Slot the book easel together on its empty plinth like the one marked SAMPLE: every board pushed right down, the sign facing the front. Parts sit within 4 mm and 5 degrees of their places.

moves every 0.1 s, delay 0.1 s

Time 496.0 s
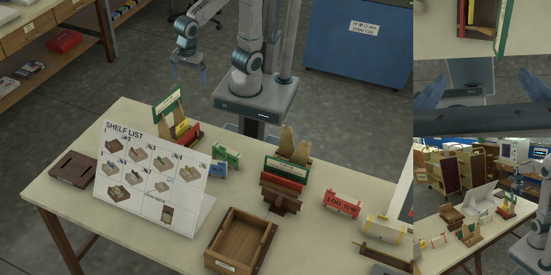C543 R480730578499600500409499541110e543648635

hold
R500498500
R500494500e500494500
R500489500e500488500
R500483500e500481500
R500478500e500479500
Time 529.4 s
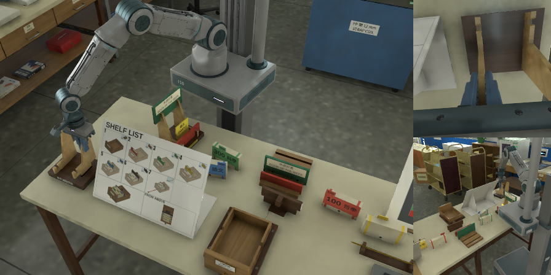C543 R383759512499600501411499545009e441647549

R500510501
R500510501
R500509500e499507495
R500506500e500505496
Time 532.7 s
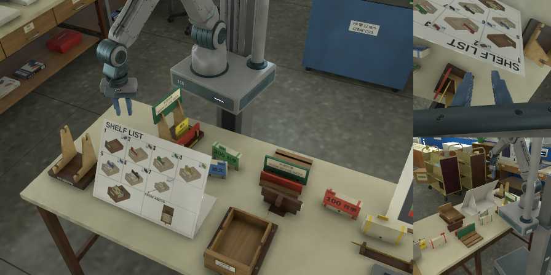C543 R432712506499600500400499497028e478610567

R558511494500485500500
R559510494500485499500
R559511494500485499500
R558511495500485500500
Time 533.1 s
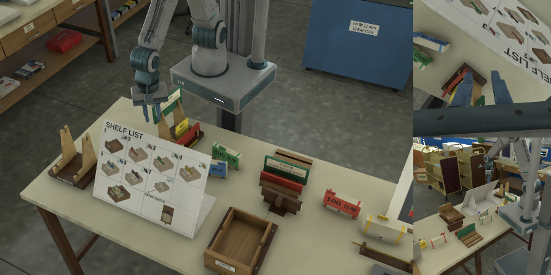C543 R456716503499600500403499476028e485608569

R558511494500485500500
R559511494500486500500
R559511494500486499500
R558511494500485499500
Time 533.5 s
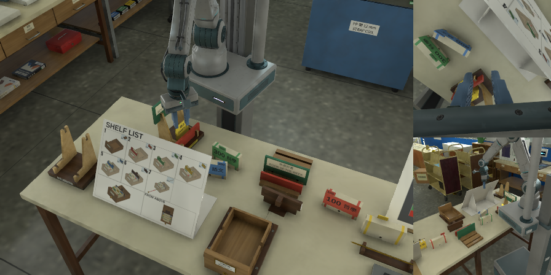C543 R479721501499600500410499457028e492607567

R558511494500485500500
R559512494500485500500
R559512494500485499500
R558512494500485499500
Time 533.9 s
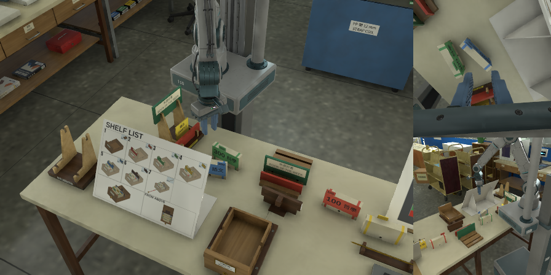C543 R503726498499600500421499439028e498609563

R557514495500485500500
R557516495500485500500
R557518494500485499500
R555521494500486499500
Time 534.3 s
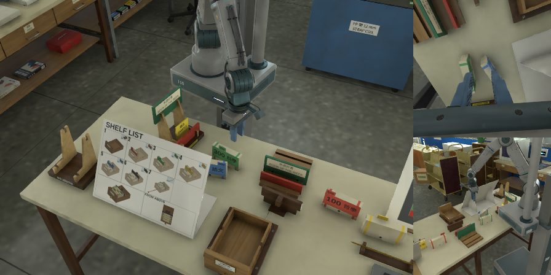C543 R526731495499600500435499424028e506613556

R554524495500487500500
R551530495500489500500
R546535495500492500500
R534540496500495499500
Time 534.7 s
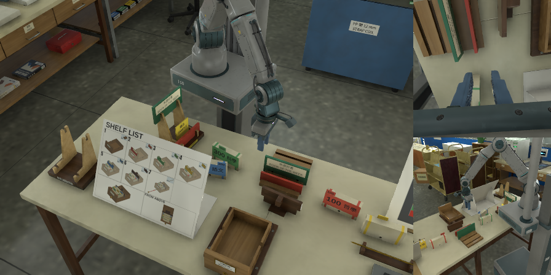C543 R548741492499600500450500413028e516622546

R523542498499497499500
R511536499
R503526500
R500513500500500500500
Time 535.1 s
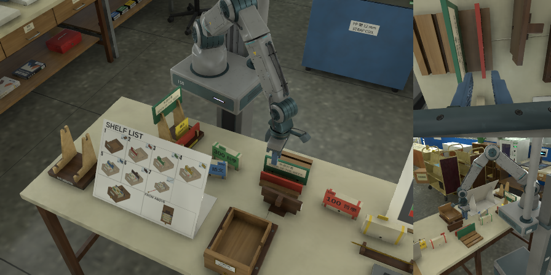C543 R558757491500600500455500411028e524633537

R499504501
hold
hold
hold
R501507499
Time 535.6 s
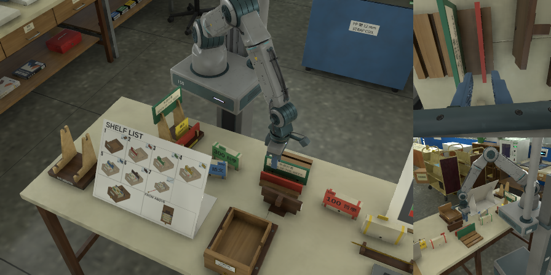C543 R558760491500600500455500411028e525635536

R502516498499499501500
R504528497
R505535497
R504539498
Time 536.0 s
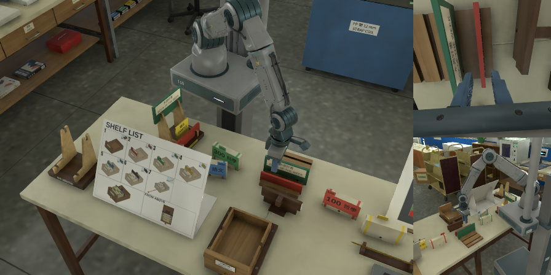C543 R559766490499600499456499410028e528639534

R503538498
R502530499
R501521500
R500510500
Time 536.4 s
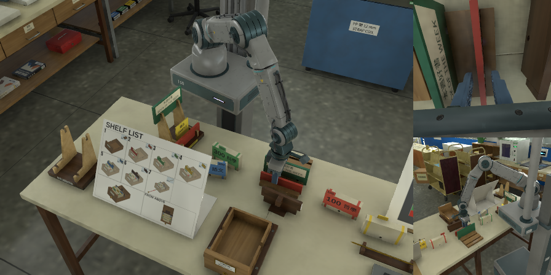C543 R561781489499600499456499410028e532649528

hold
hold
R499500501500500500472
hold
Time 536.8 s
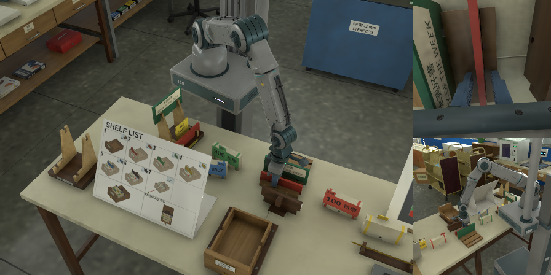C543 R561783489499600499456499410028e532651527

R500500500
hold
hold
hold
R500490500
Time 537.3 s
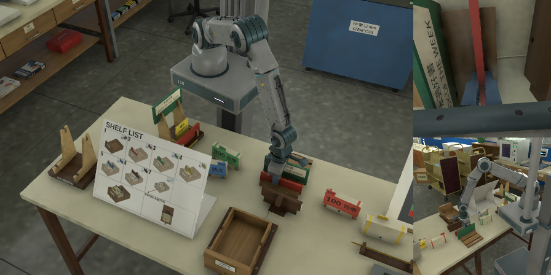C543 R561783489499600499456499410008e532651527

R500478500
R499463500
R497453501e491466519
R494444501e486461523
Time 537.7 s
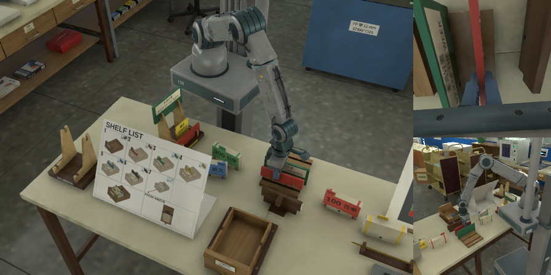C543 R561773489499600499456498410008e531646530

R490441502
R484441501500500500500
R478444501
R471447502
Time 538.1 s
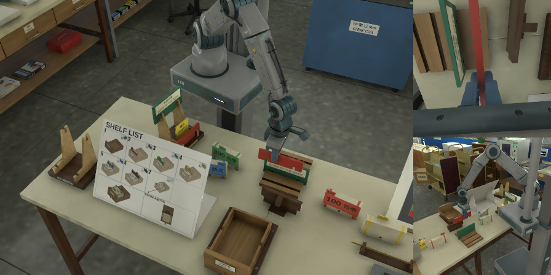C543 R556750490499600498456498410008e524630539

R466450502
R460455502
R456459502
R451464503
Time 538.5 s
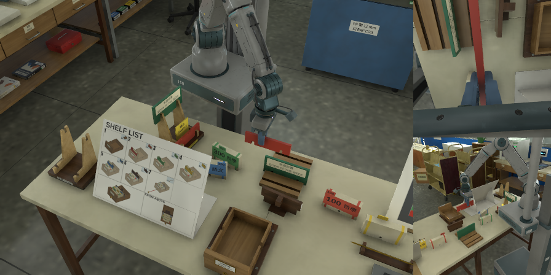C543 R541731491499600499456498410008e512618550

R448468503
R445474503
R444477503
R442481503500500500500
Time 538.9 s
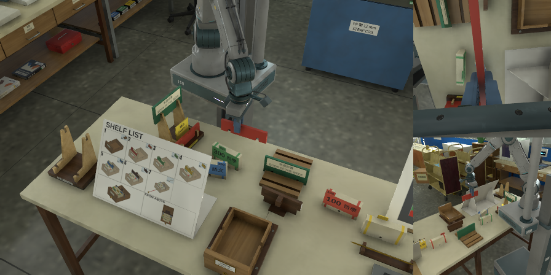C543 R520719493499600499456499410008e502610561

R441483503
R440487503
R440489503
R439492503
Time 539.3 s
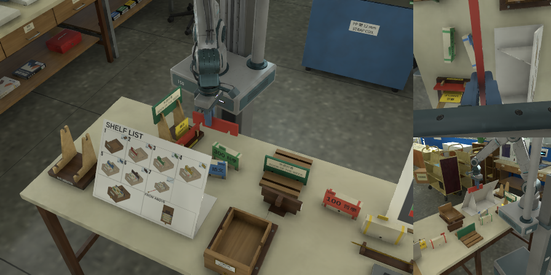C543 R497712495499600499456499410008e495607568

R439493503
R439495503500500500500
R439497504
R439499503
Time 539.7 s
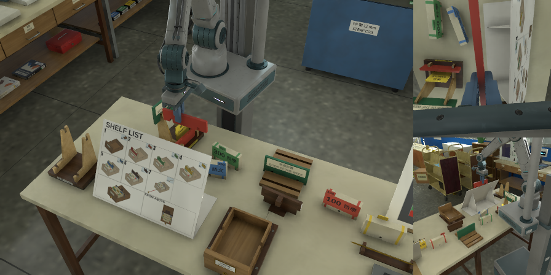C543 R472710497500600499456499410008e488607571

R439500503e482506495
R439501503e481507493
R439502503
R439504503
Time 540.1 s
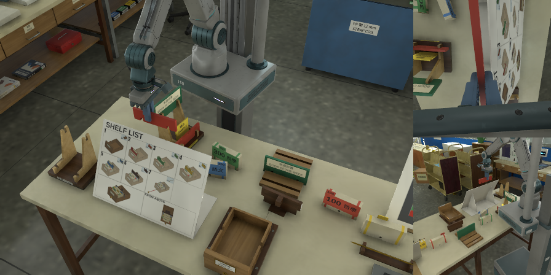C543 R448710498500600500456500410008e480609569

R439505504
R440506504
R439507503
R439510503
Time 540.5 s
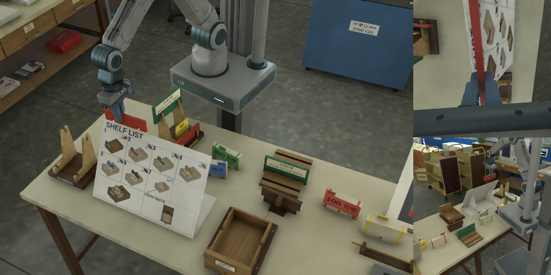C543 R424712500500600500456500410008e469614566

R440512503499500500500
R441515504
R442518504
R443522503
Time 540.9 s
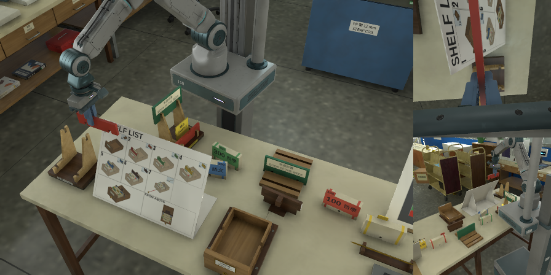C543 R400717502500600500456500410008e455623562

R445525503
R447529503
R451534504
R455541503
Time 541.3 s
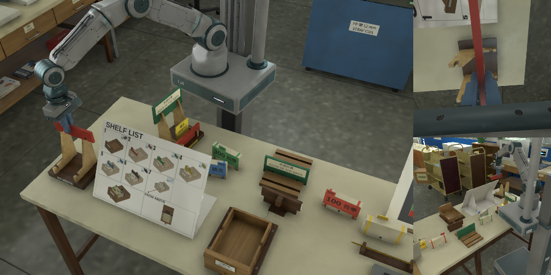C543 R378727503500600500456500410008e441638559

R461546502
R469551502
R477554502
R485554501
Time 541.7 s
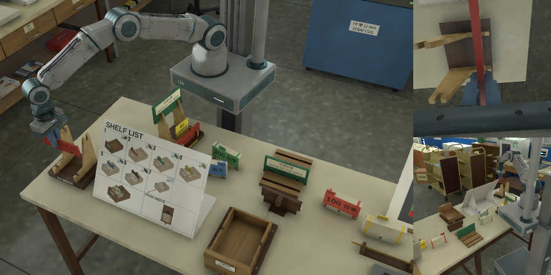C543 R363746504500600500456500410008e429657556

R492551500
R497540500
R500528500
R501513500
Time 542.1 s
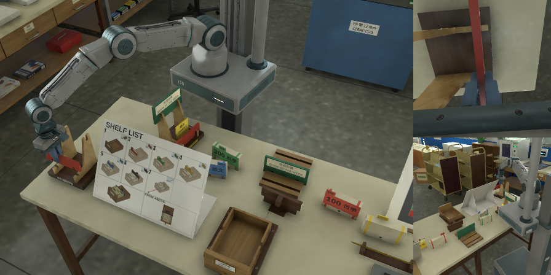C543 R360765504500600500456500410008e424673554

hold
hold
R500500500
hold
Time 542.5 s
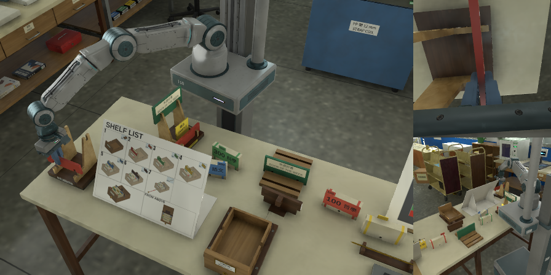C543 R360767504499600500456500410008e424674554

R500500500
R500502500
R500507501501501500500
R500511501
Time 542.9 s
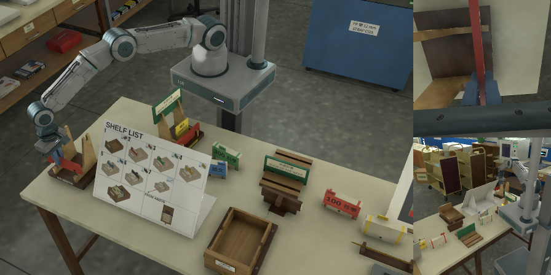C543 R360767504500600500456500410008e424675554

R500512500
R499511500
R500512500
R500513500
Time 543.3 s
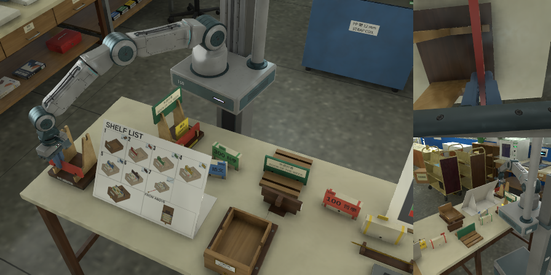C543 R360772504500600501455500410008e424679553

R500512500
R500512501
R500511500
R500509500
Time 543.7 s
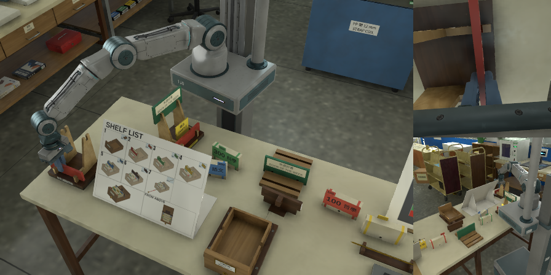C543 R360777504500600501456500410008e423682553

hold
R501504500500500500500
hold
hold
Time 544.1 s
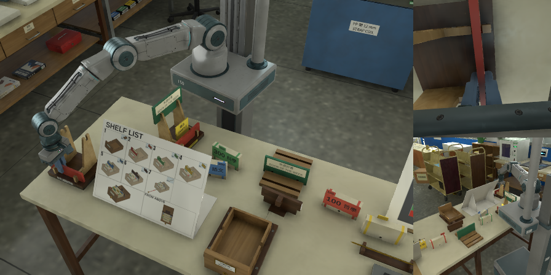C543 R359778504498600501455500411008e423683553

R501504500500500499520
hold
hold
hold
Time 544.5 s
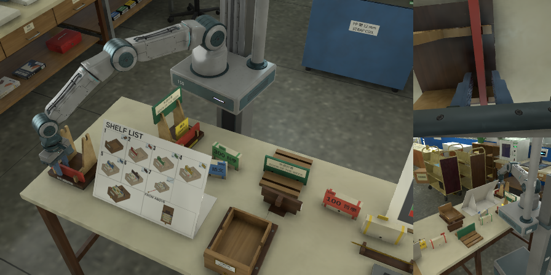C543 R360779504499600501455501411028e423684552

R500499501
hold
hold
hold
R500490500
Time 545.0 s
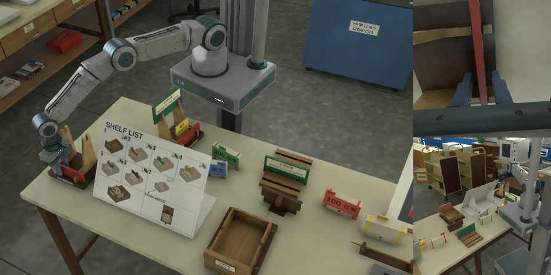C543 R360779504499600501455500411028e423684553

R500479500
R500463500
R502453500e507465501
R504445499
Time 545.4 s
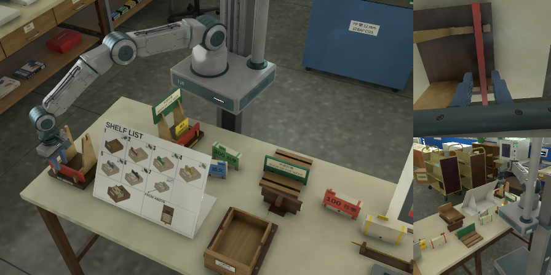C543 R360769505499600501455500411028e424678553

R508442499
R513441500
R518442500
R526445500
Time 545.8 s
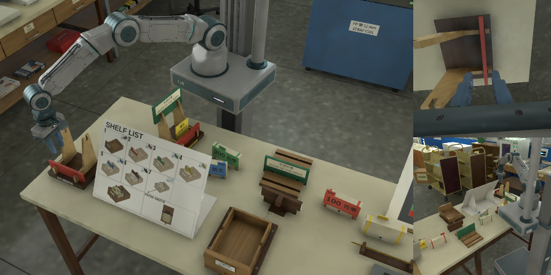C543 R364746505499600501455500411028e428661555

R531449499
R538453499
R544458500
R549465500
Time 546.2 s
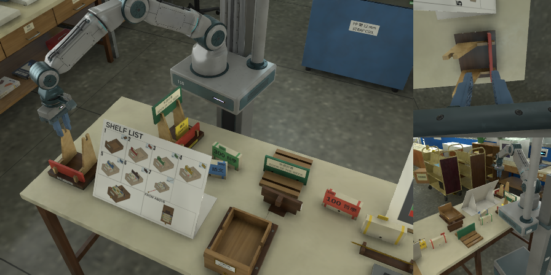C543 R377726504499600500455500411028e438642558

R553471500
R556478500
R558482500
R559487500
